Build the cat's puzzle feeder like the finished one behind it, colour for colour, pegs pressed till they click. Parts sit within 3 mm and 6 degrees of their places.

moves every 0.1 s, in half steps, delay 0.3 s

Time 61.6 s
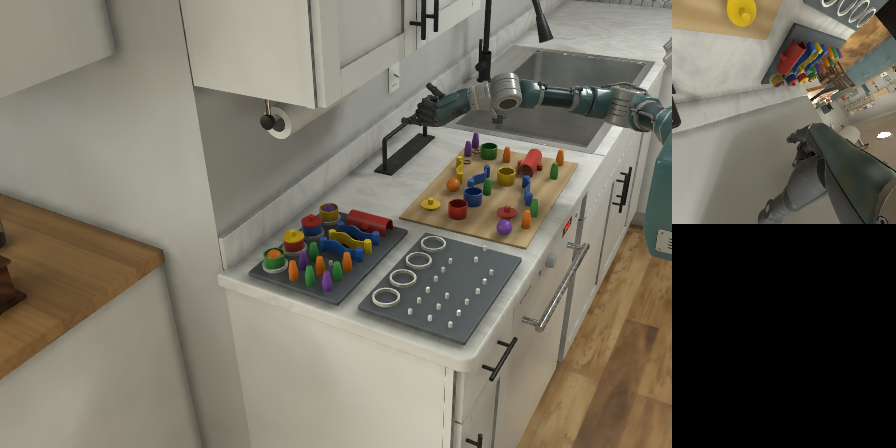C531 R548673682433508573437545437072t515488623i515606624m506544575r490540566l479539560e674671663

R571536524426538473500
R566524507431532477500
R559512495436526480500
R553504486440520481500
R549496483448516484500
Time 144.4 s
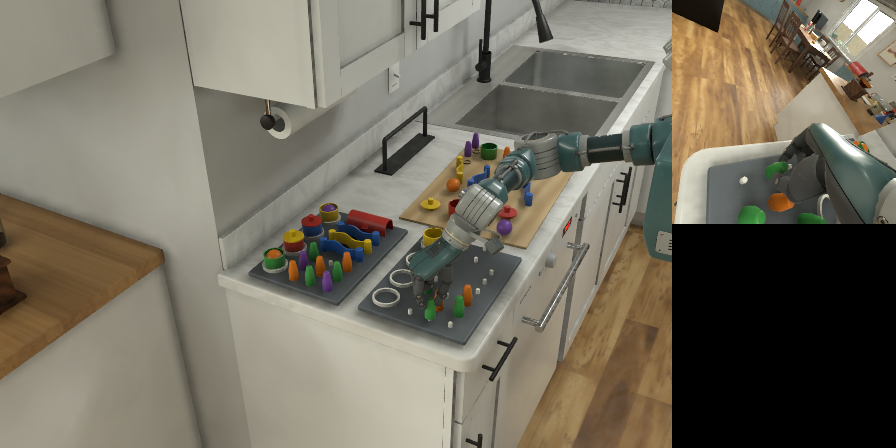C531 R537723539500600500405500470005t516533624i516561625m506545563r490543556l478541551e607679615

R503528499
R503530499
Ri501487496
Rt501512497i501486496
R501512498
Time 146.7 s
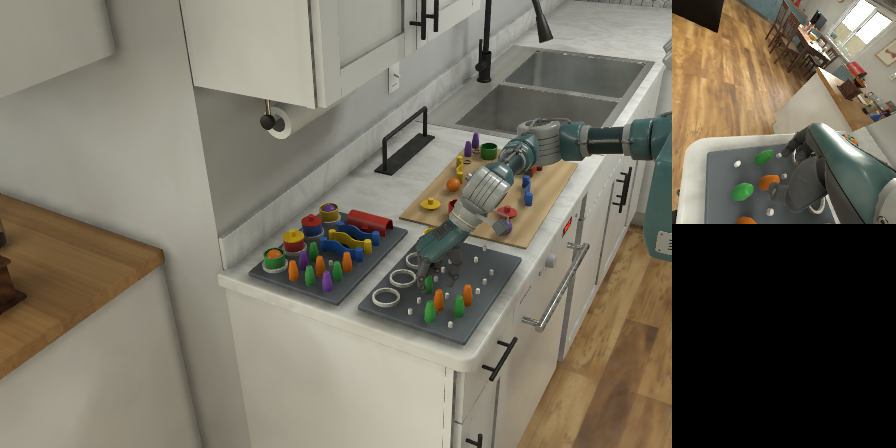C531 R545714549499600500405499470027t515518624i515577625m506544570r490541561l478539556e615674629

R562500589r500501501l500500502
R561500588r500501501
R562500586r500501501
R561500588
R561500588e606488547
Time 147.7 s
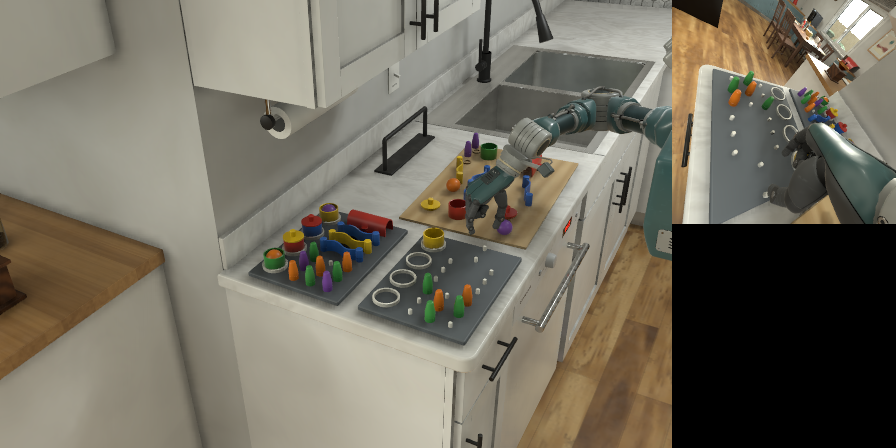C531 R578713599499600500405499470029t515517624i515577626m506544574r490540566l479539559e666670662

R545516565
R531520543
R515514520
hold
R499500497
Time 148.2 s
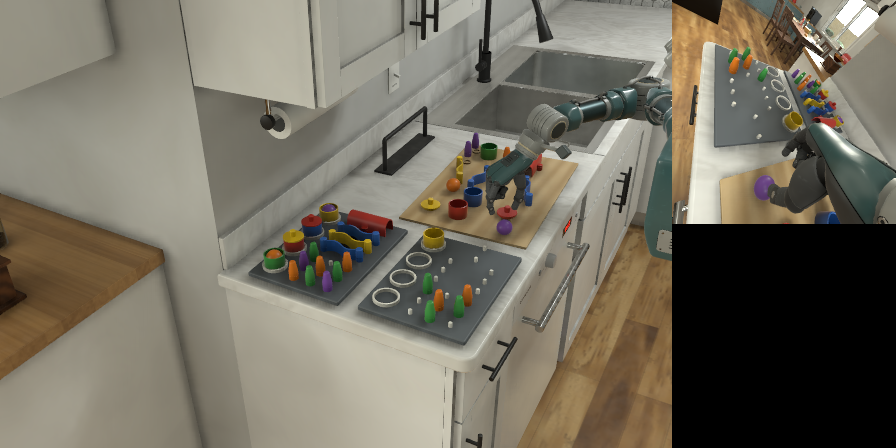C531 R592715620499600500405499470029t515517624i515577626m506544574r490540566l479539559e690668663

hold
hold
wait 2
R501500496
R499500494
hold
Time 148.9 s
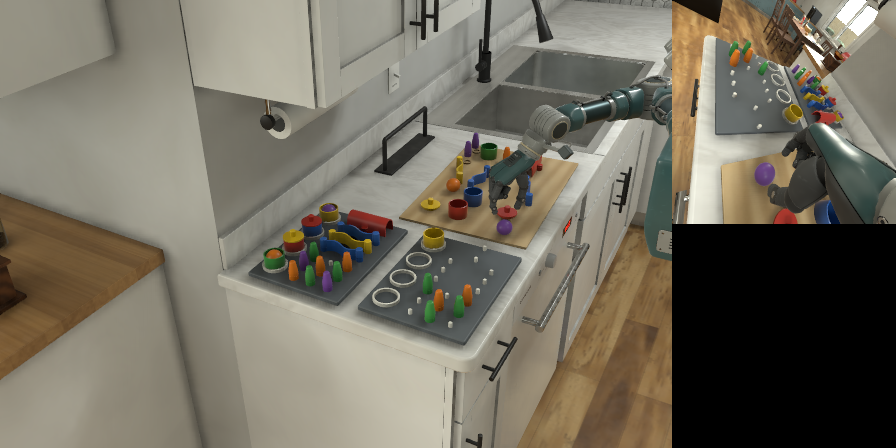C531 R593717622500600500405500470029t515517624i515577626m506544574r490540566l479539559e691668663

hold
hold
R502524497
R502550497
R501556496
R501544496
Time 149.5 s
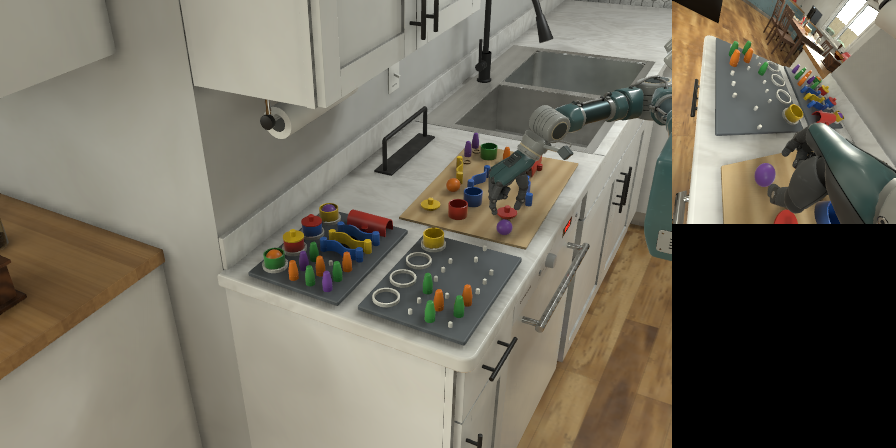C531 R593719621500600500405500470029t515517624i515577626m506544574r490540566l479539559e691668663

R501524496
hold
hold
hold
hold
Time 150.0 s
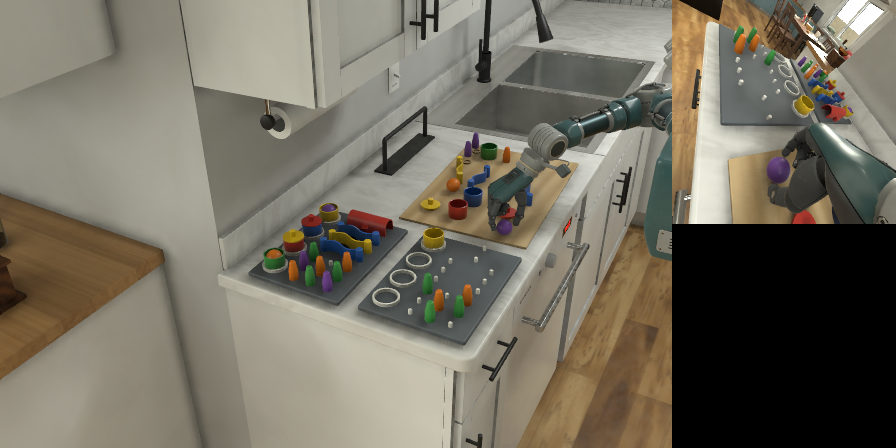C531 R593728621500600500405500470029t515517624i515577626m506544574r490540566l479539559e691672662

Rt500505501i500494500
R501498498t500511501i500488500
R500498500t500502500i500497500
Rt501505499i501495499m500500499l500500499
R499500497t501509497i502490497m500500497r500500497l501500497
Rt501512497i502489497
R499488494i501490498m500500497r500500497l501501497
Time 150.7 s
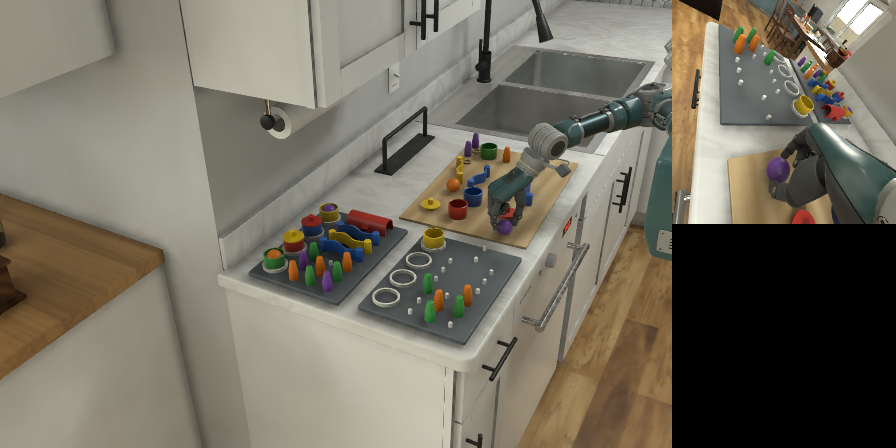C531 R593728621500600500405500470022t515521625i515571626m506544574r490540566l479539559e691672662

R496466495t500512498i500489498m500500497r500500497l501500498e498482503
R480446491m500500497l500500498
R453438484t501511498m500500497r500500497l500500498
R427448476
R410466472m500500497r499501497l500501498
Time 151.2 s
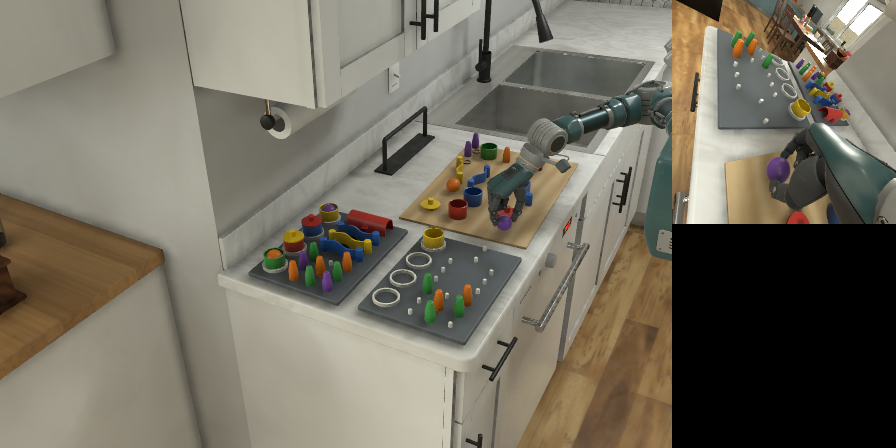C531 R592722621500600500405500470020t515523624i515570625m506544568r491540561l479539555e689669663

R404482470
R401490471m500500497l500501498
R403496472
R404500470i502489498m500501498r500501499l500501499e407498472
R419504473e420498471
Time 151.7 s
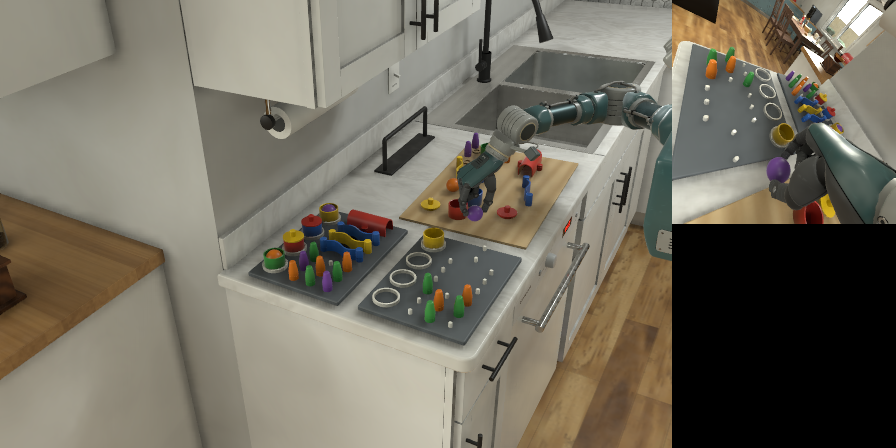C531 R568714614500600500405500470020t515522624i514570625m506544564r490541557l479541552e663670661

R439510480
R465510488t500511498r500502499
hold
R499500497
hold
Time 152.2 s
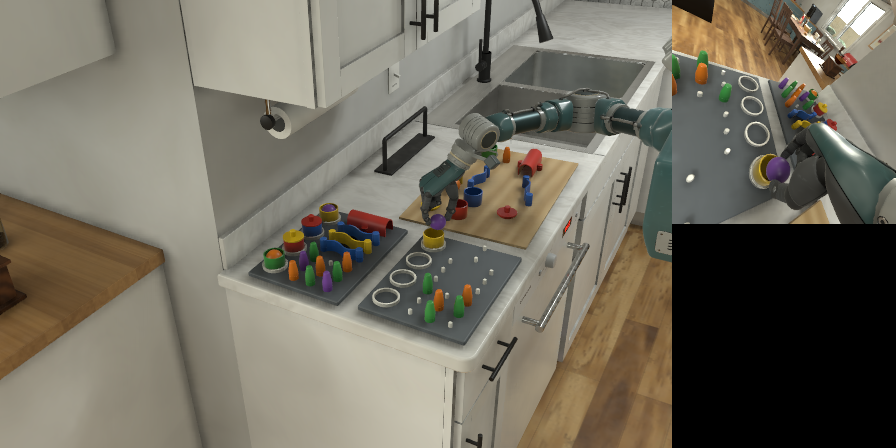C531 R549716609500600500405500470020t515522624i515570625m506545562r490542556l478542551e645671655

hold
hold
R499510494
R498520492
R497522493
R501518496
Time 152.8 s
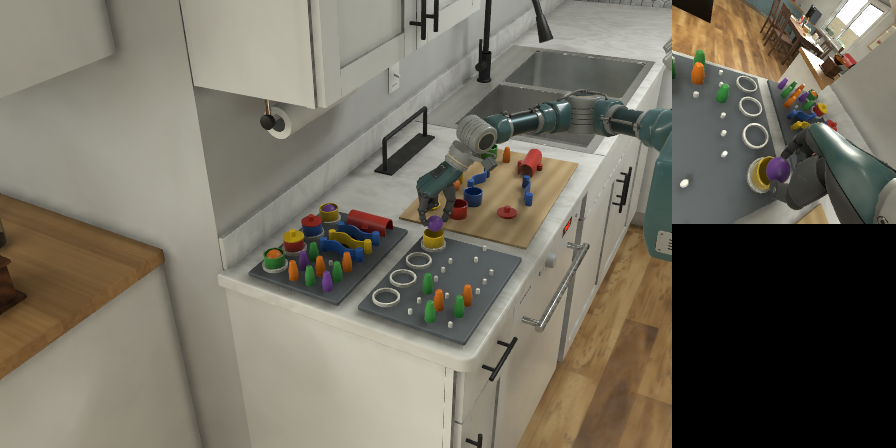C531 R548716609500600500405500470020t515522624i515570625m506545562r490543556l478542551e644671654

R502514497
R501510498
R501506498
hold
hold
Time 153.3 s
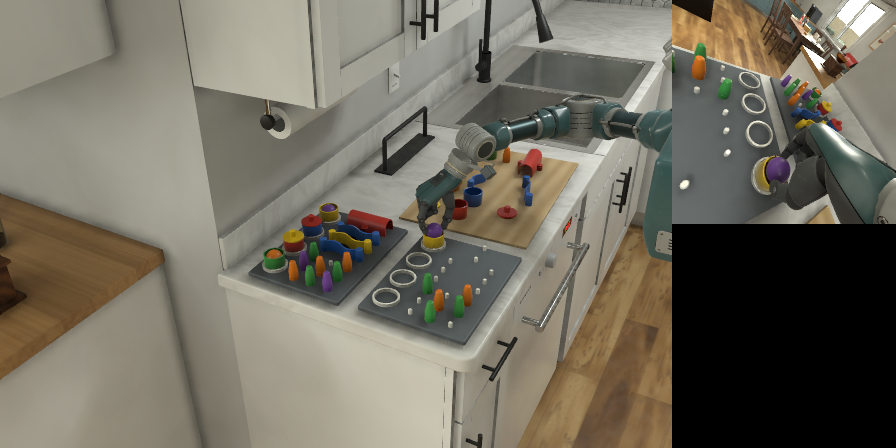C531 R548721608500600500405500470020t515522624i515570625m506545562r490543556l478542551e644674654

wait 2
Rt501506499i501494499
Rt500501500i500499500
Rt500499500i500501500
Rt500498500i500502500
Rt500498500i500502500
Rt500497500i500502500
Rt500492500i500508500m500499504r500498504l500499503
Rt500491500i500510500m500499506
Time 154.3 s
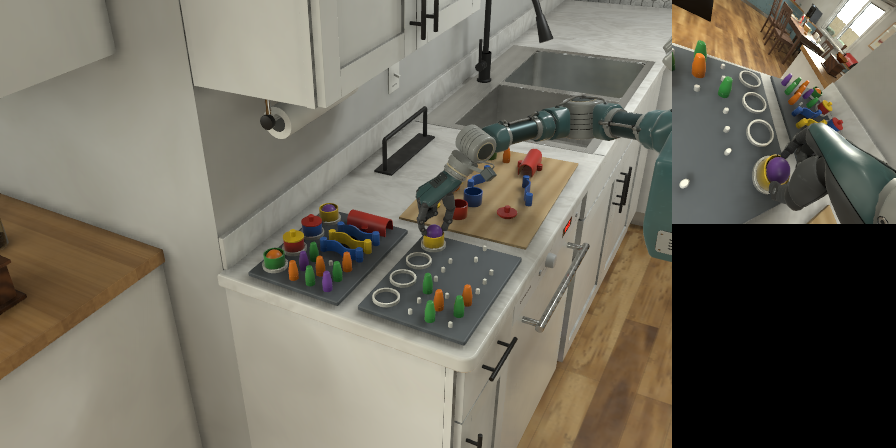C531 R548722609500600500405500470024t515520624i515573626m506545562r490543556l478542551e644674654

Rt500493500m500500507r500498506l501498506
Rm500500506
Rm500500505r500500504l500500503
Rm500500504r500500502l500500502
R505492503m500500502r500500502l500500502
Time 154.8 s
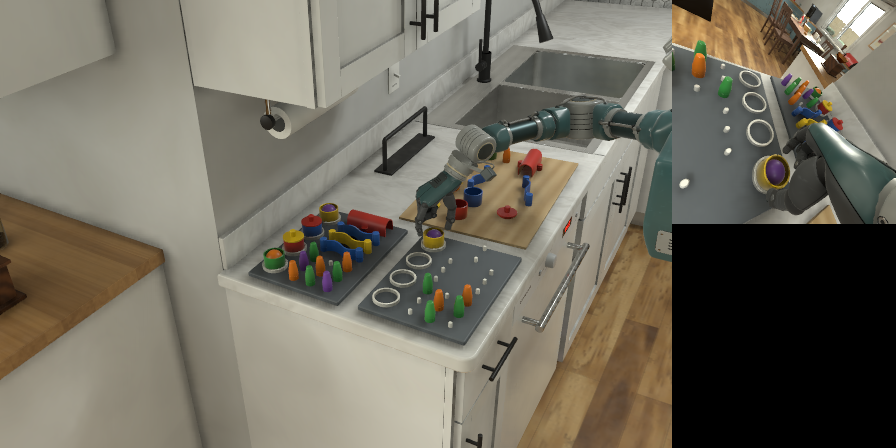C531 R548722609500600500405500470038t515511624i515583626m506544570r490540562l479539557e644674654

R513480516r500500502
R526476540
R540480562
R550488576
R554494581e571486524
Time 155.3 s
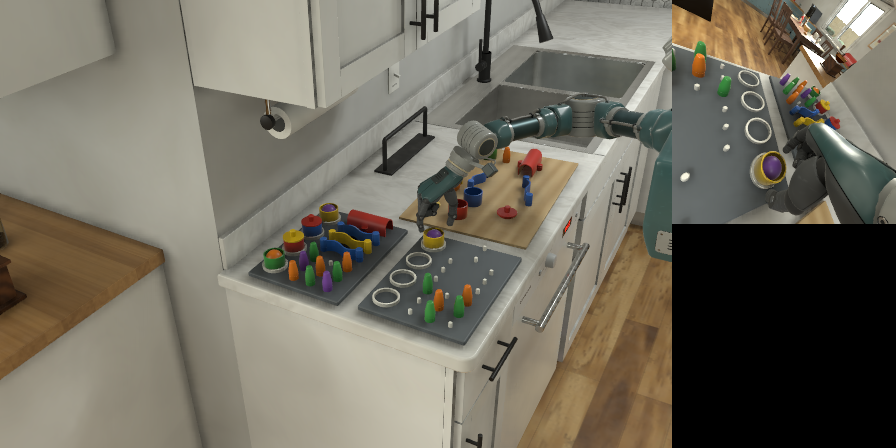C531 R551719613500600500405500470039t515510624i515583626m506544574r490541566l478539559e648673656

R552496582
R552496582
R554500584
R554500584
R552500582
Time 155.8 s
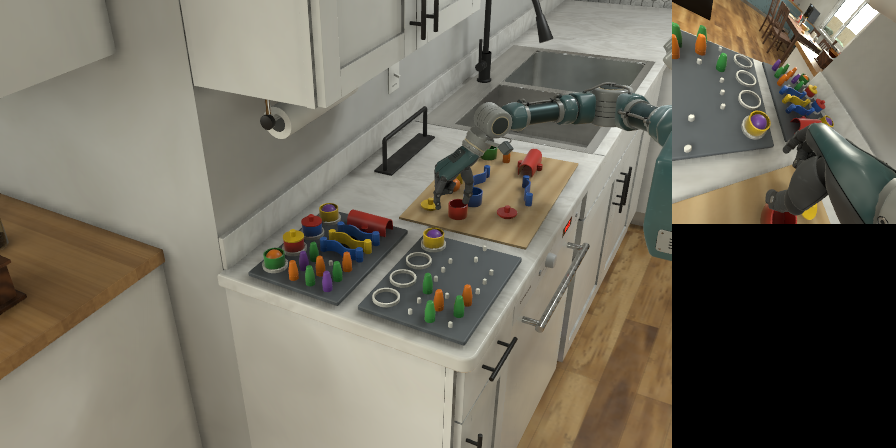C531 R565717635499600500405499470039t515510624i515583626m506544574r490541566l478539559e667670662

R552500580
R545502568
R534500553
R522500532
R508500513
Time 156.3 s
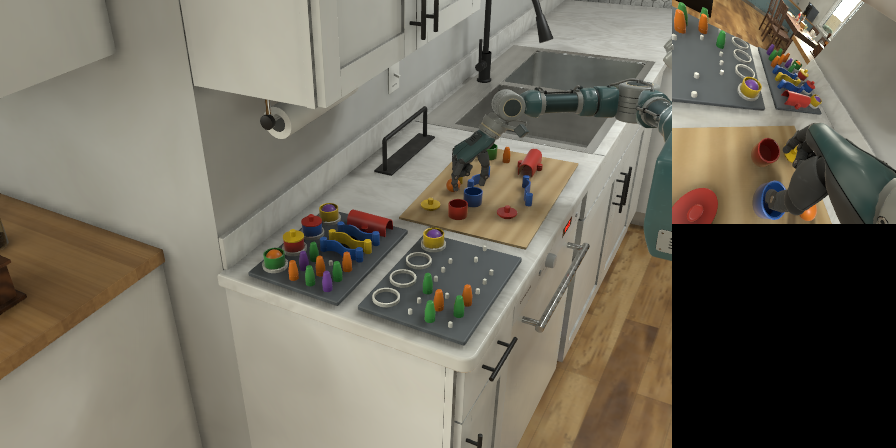C531 R578717657500600500405499470039t515510624i515583626m506544574r490541566l478539559e682669663

R503500499
hold
hold
hold
R501524498e497498501
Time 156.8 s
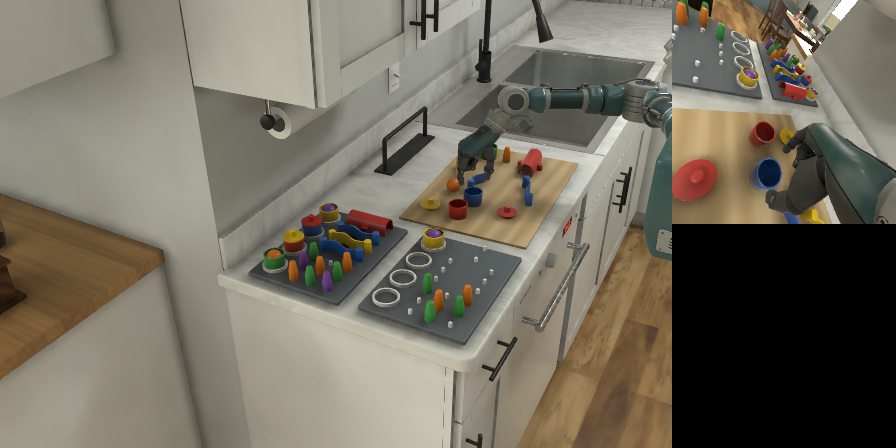C531 R581717662500600500405500470039t515510624i515583626m506544574r490541566l478539559e685669663

R499548497e498508499
R499552497
R499542497
R501522498
R501506496
hold
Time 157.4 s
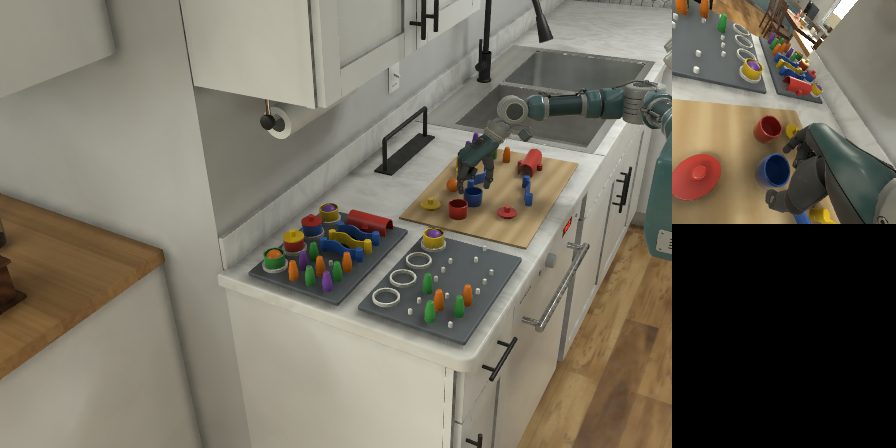C531 R581726662500600500405500470039t515510624i515583626m506544574r490541566l478539559e684672663

hold
hold
Rt500505500i500495500
Rt500511500i500489500
Rt500503500i500498500
Rt501507499i501494499m500500498r500500498l501500499
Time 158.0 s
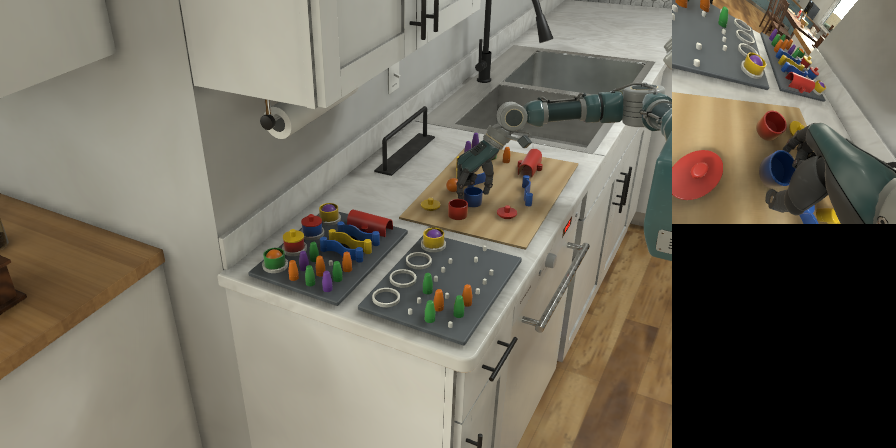C531 R581728662500600500405500470038t515510624i515583626m506544574r490541566l478539559e684672663

Rt501511498i501490498m500500497r500500497l501500497
Ri501489498m500500497
R501484496t500512499i501488499m500500497r500500497l501500497
R500460493m500500497r500500497
R489438478m500500497l500500498
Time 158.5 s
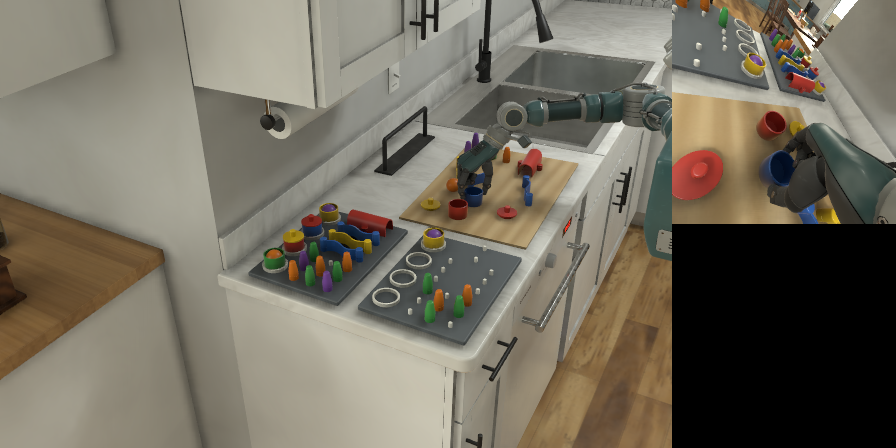C531 R581728662500600500405500470028t515517624i515577625m506544572r490541563l479539557e684672663

R474428453m500500497r500500497l500500498
R458436430
R448456413m500500497r500501497l500501498
R444474405e435494496
R443488403e430494493
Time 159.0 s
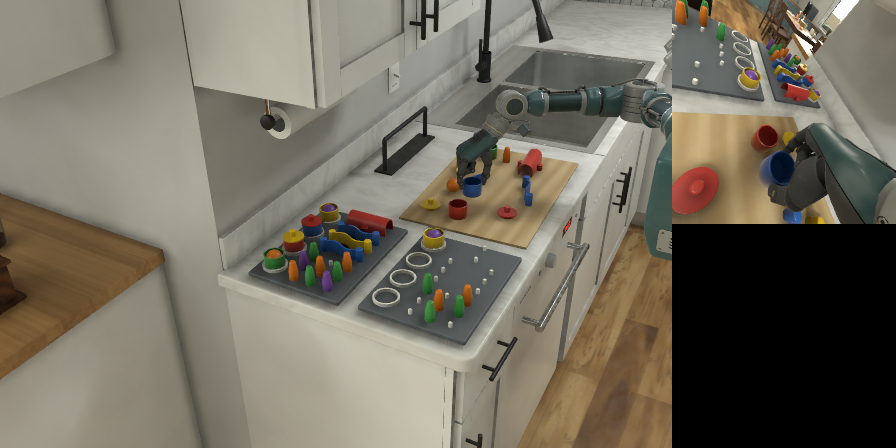C531 R577715655500600500405500470028t515517624i515576626m506544567r490540559l479540554e680668663

R443494403t501511498m500501498r499501499l500501499
R442498401
R442498401
R442500401r500501499l500501499
R443502403e420500469
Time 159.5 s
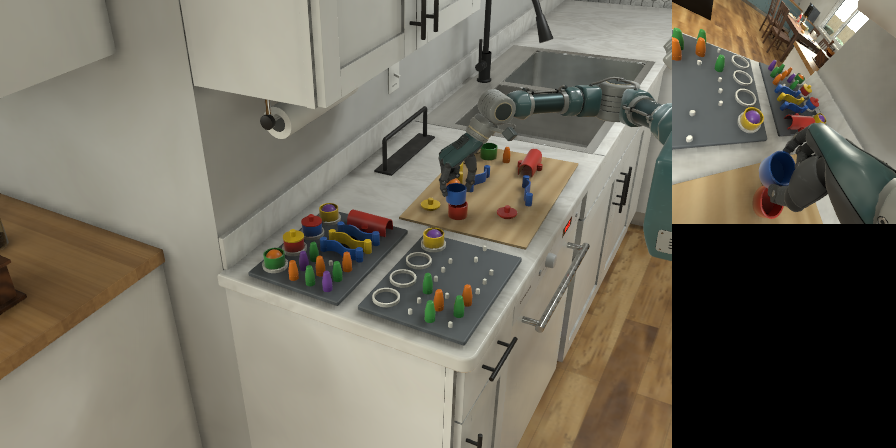C531 R562710631500600500405500470028t515517624i515576626m506545563r490542557l478541552e661668661

R443506403e419498463
R444516405
R446530409
R458542427
R476548454
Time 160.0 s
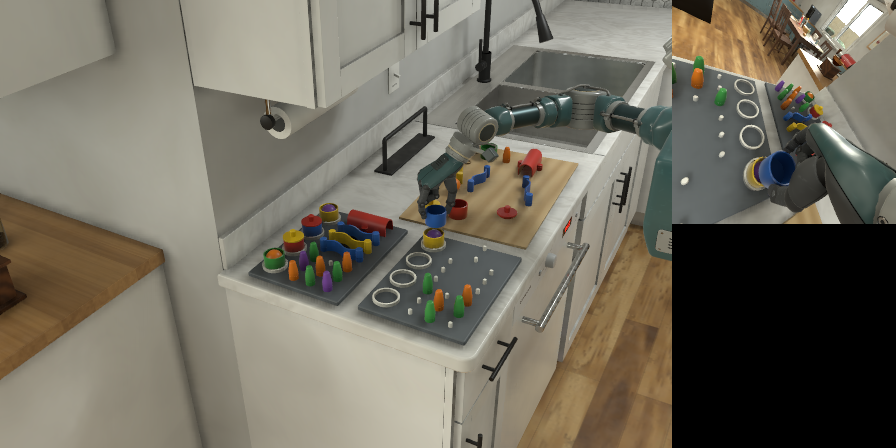C531 R546712605500600500405500470028t515517624i515576626m506545563r490543556l478542551e638669652

R490538479
R498518492
hold
hold
hold
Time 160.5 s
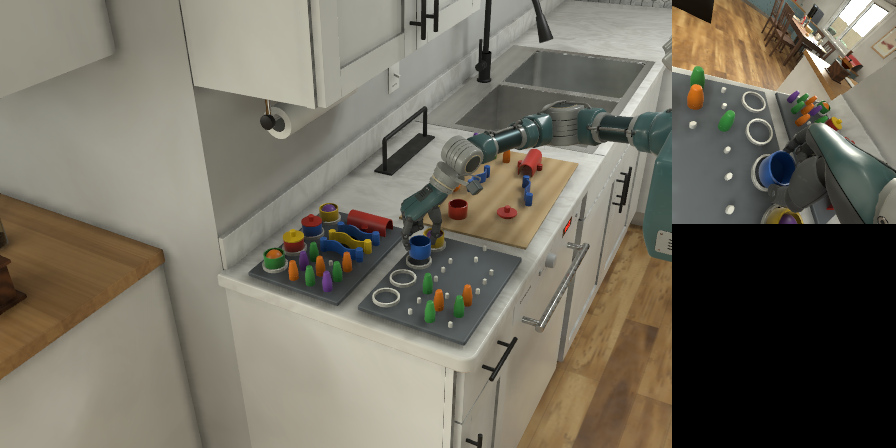C531 R538722592500600500405500470028t515517624i515576626m506545563r490543556l478542551e630674645

hold
R498502496
R498506496
R498512496
R499514497
R501514496
R501512496
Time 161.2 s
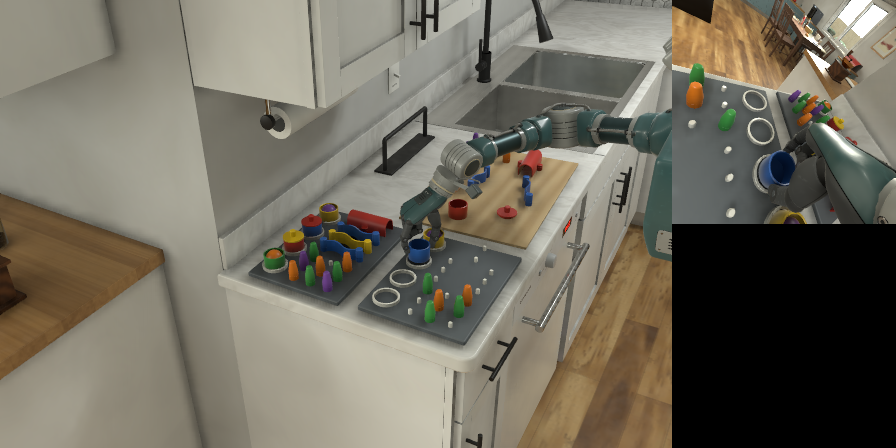C531 R537723592500600500405500470028t515517624i515576626m506545563r490543556l478542551e630675644

R501508496
hold
hold
hold
hold
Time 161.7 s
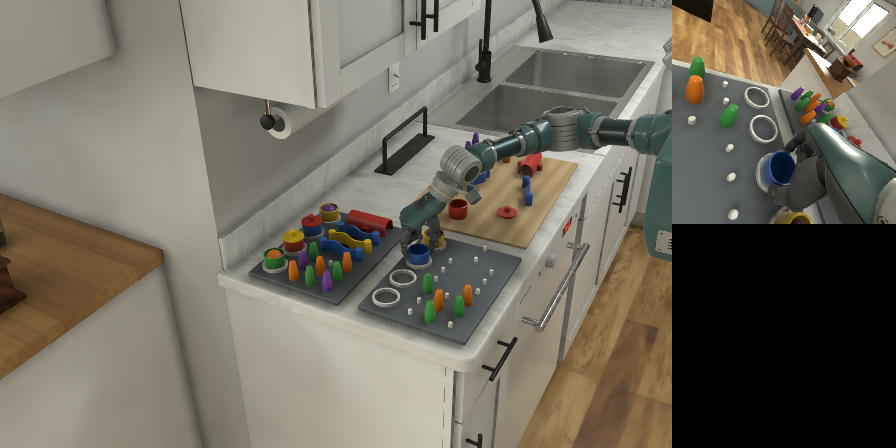C531 R537726592500600500405500470028t515517624i515576626m506545563r490543556l478542551e630677644

R501498498t501506499i500494499
Rt500501500i500499500
R501496498t500499500i500501500
Rt500498500i501502500
R499496497t500498500i500502500
R501492498t500497500i500502500
R505476503t500495500i500506500m500499504r500500503l501498502
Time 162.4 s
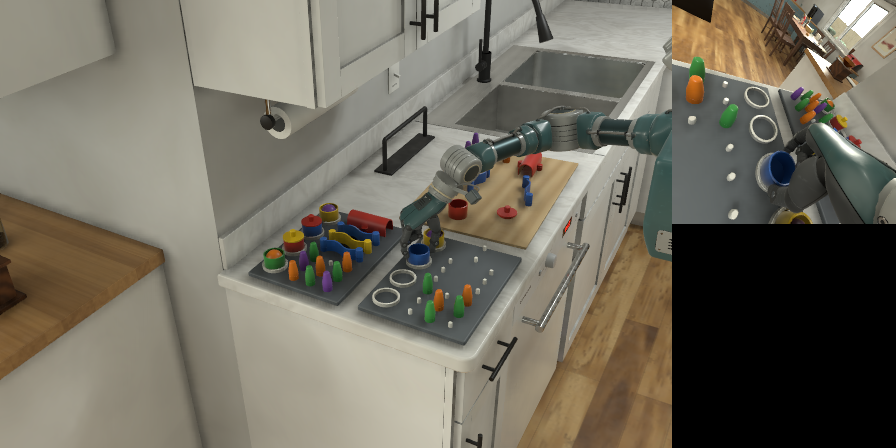C531 R537726592500600500405500470031t515516624i515578626m506545563r490543556l478542551e630676644

R513460516i500505500m500499506r500499504l500499502
R526456543i500503500m500500506r500498507l500499504e534474531
R543462568m500500506l500499503e554474542
R551474584m500500505r500500503l501498504e570484546
R553484588r500500502e575492542
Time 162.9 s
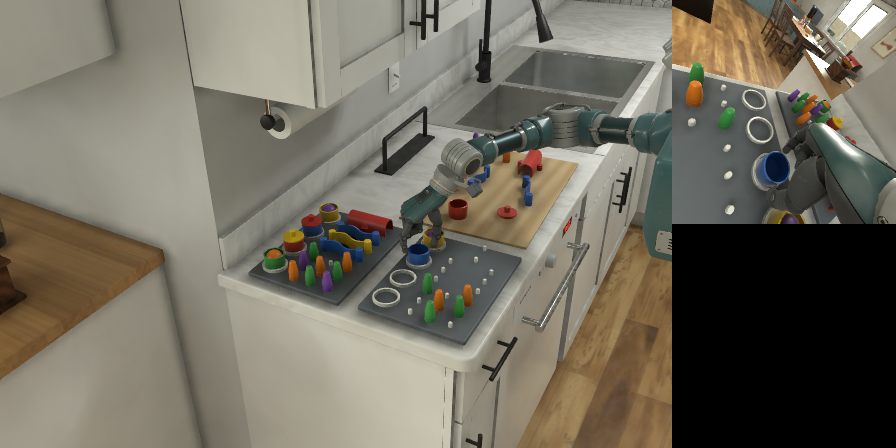C531 R539720595500600500405500470038t515511624i515584626m506544568r490542559l478541553e633673648

R552494587m500500502r500500502l501499504e573494536
R552498587l500500502
R553500588r500500501
R553500588l500500501
R552502587
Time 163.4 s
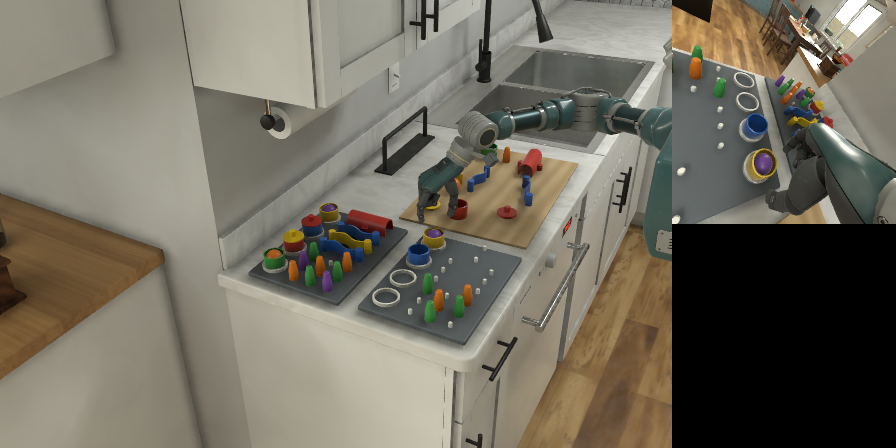C531 R552715618500600500405500470039t515510624i515584626m506544574r490541565l479539559e653670658

R550504583
R541508567
R530510545e531498504
R514506522e515492503
Re504498501
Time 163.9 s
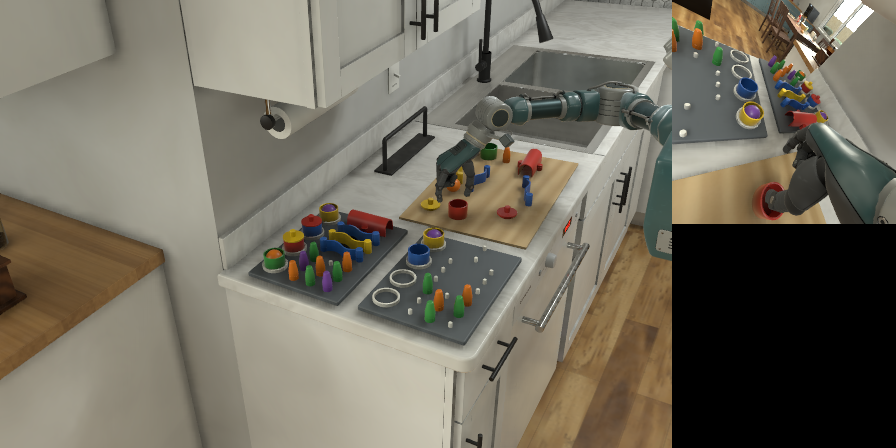C531 R566716642499600500405499470039t515510624i515584626m506544574r490541566l479539560e671670662

hold
hold
hold
R499524497
R498550496
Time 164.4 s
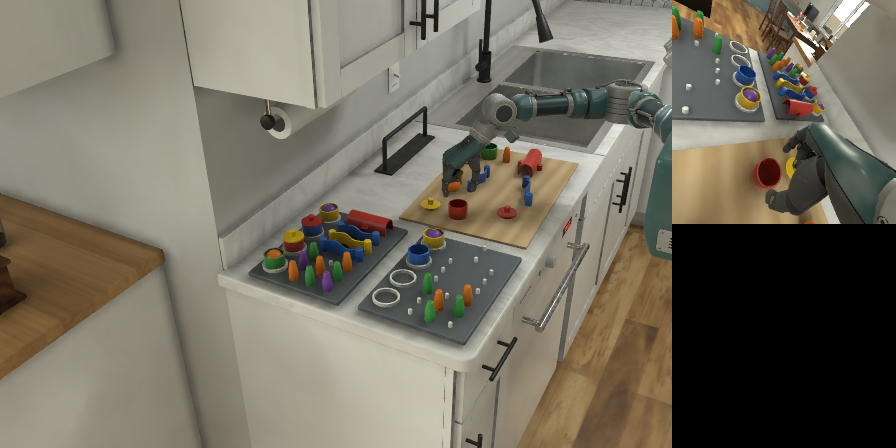C531 R569717646500600500405500470039t515510624i515584626m506544574r490541566l479539560e673669663

R498556496
R499542497
R502522497
R502506497
hold
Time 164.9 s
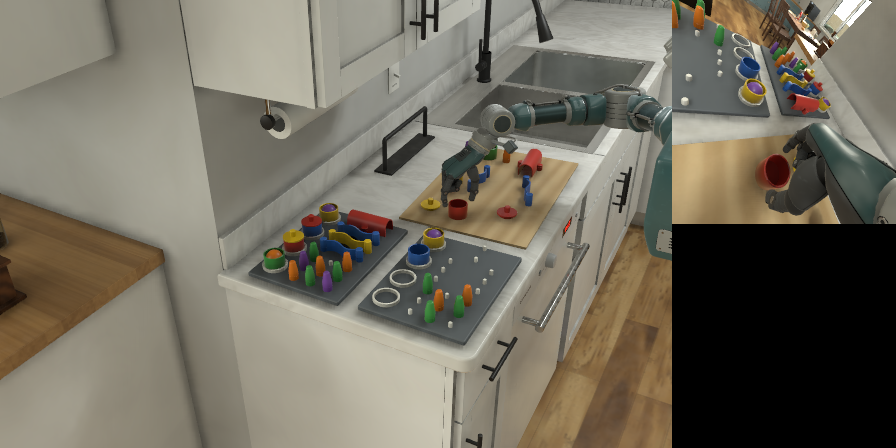C531 R568726646500600500405500470039t515510624i515584626m506544574r490541566l479539560e672674662

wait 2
Rt500505500i500496499
Rt500511500i500490499
Rt500511500i500489500
Rt500503500i500497500l500500499
Rt501505499i501494499m500500498r500500498l500501498
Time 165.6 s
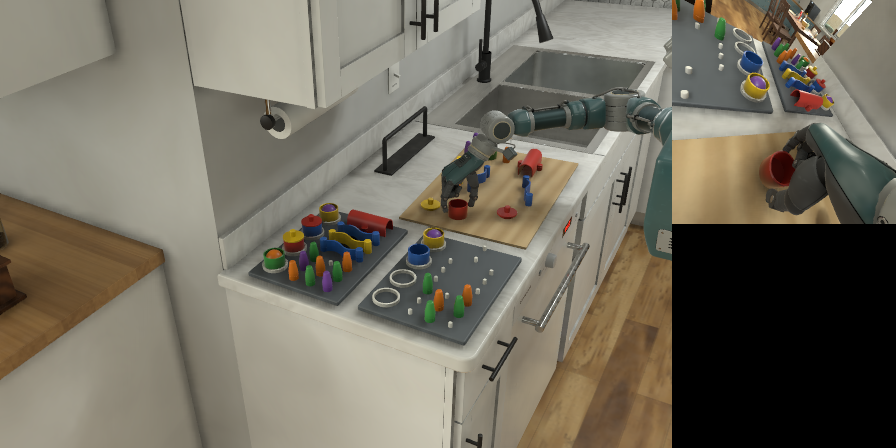C531 R569728646500600500405500470032t515515624i515579625m506544574r490541566l479539560e672674662

Rt501510498i501490498m500500497r500500497l501500497
R501486496m500500497r500500497l501501497
R500460493t500512499i501489499m500500497r500500497
R489438478m500500497r500500497l501501498
R474426453m500500497r500500497l500500498e470472501
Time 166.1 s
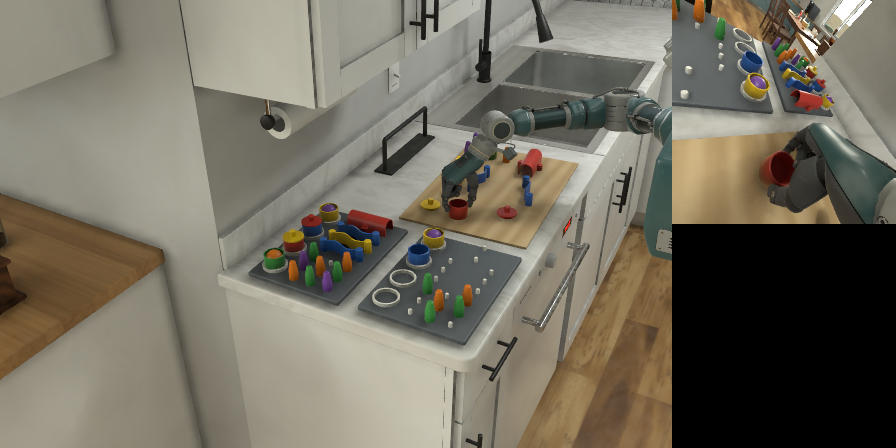C531 R569727646500600500405500470029t515517624i515577625m506544571r490541563l479539557e672674662

R461434427i501488498m500500497r500500497l500500498e449472496
R452454411
R446476402m500500497r500501497l500501498
R445488401
R445494401m500500497l500501498
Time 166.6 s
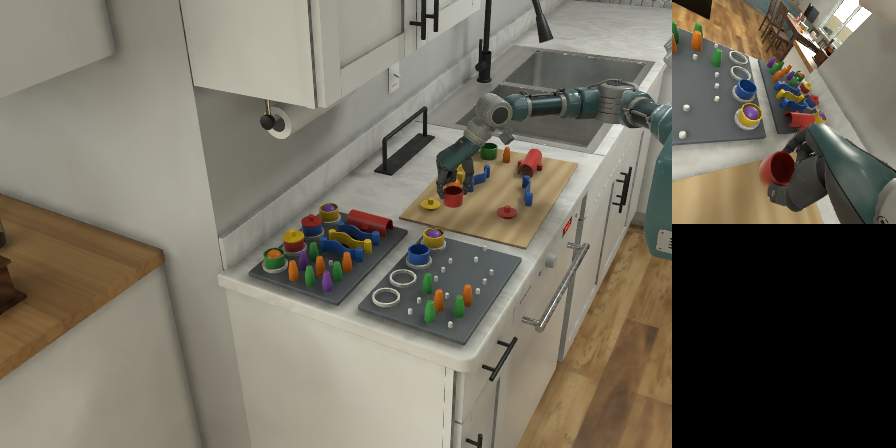C531 R561712633500600500405500470028t515517625i515577625m506544567r490541559l479540554e662668661

R446498399e422498468
R446500399m500501498r499501499l500501499e421496463
R446498399e417496455
R446502399
R445506401
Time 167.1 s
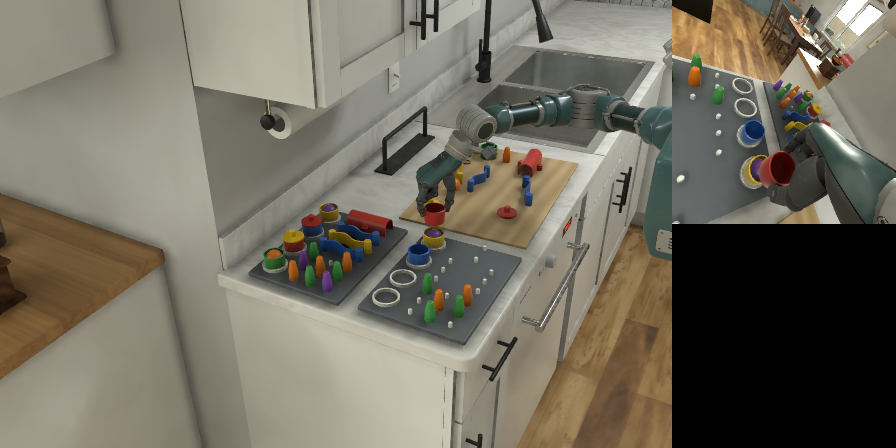C531 R546710607500600500405500470029t515517625i515577625m506544563r490542556l478541551e641667653

R446514402
R448530406
R459542426
R476550454e473518465
R492540480e490514483
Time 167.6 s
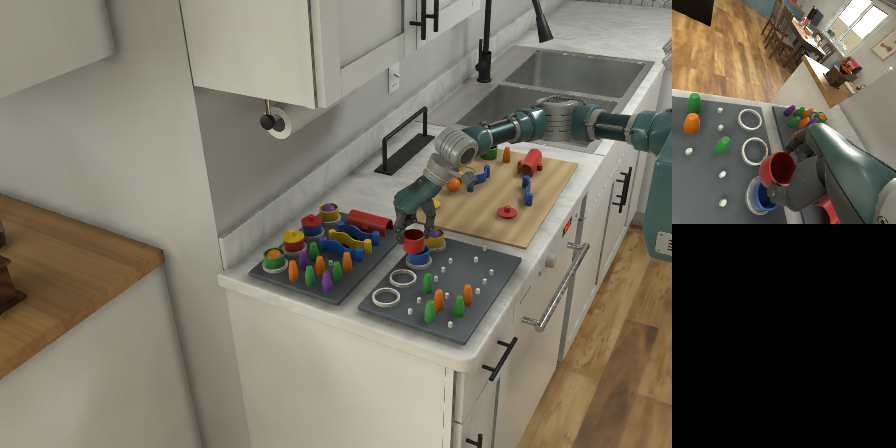C531 R531714581500600500405500470029t515517625i515577625m506545562r490542556l478542551e620670637

R500518493e497510493
hold
hold
hold
hold
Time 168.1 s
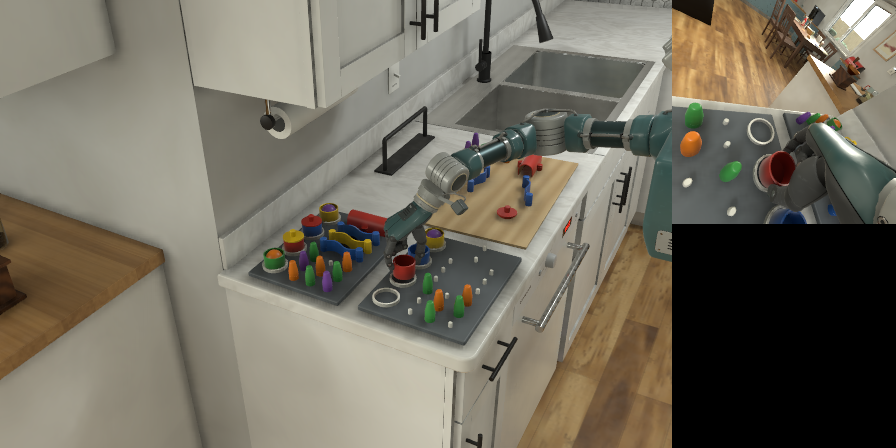C531 R527722575500600500405500470029t515517625i515577625m506545562r490542556l478542551e617673632

R498502496
R497506498
R498510496
R499514497
R501514496
R501512498
R501508498
